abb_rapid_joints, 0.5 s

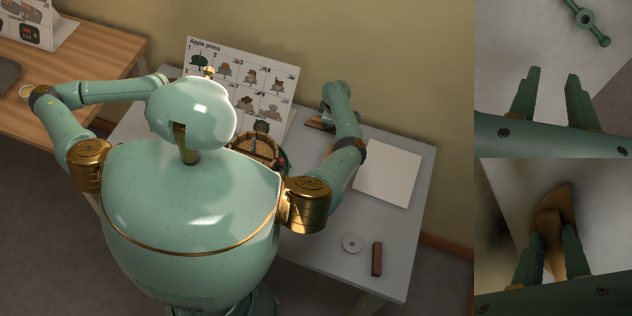R joints 64 24 -58 44 76 -81 -40, 638 -309 797, 20 -4 -98, -96 18 -20, 20. L joints 80 55 -85 127 112 -108 24, 376 218 939, -1 1 -100, -99 -13 0, 28. Torso joints 339. Base. Camera -357 -201 2015, 53 13 -84, 21 -98 -2
T_ROB_R: MoveAbsJ [63.7,24.1,-58.3,43.9,75.5,-81.3,-40.3], vmax, fine, tool0;
T_ROB_R: g_MoveTo 20.3;
T_ROB_L: MoveAbsJ [79.9,54.7,-85.1,126.6,111.7,-108.4,24.0], vmax, fine, tool0;
T_ROB_L: g_MoveTo 28.2;
Set_torso [338.8];
Set_base [0.0,0.0,0.0];

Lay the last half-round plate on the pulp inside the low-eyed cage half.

T_ROB_R: MoveAbsJ [64.7,36.5,-56.2,74.7,88.5,-105.1,-17.0], vmax, fine, tool0;
T_ROB_R: g_MoveTo 0.4;
Set_base [0.1,-0.1,0.0];
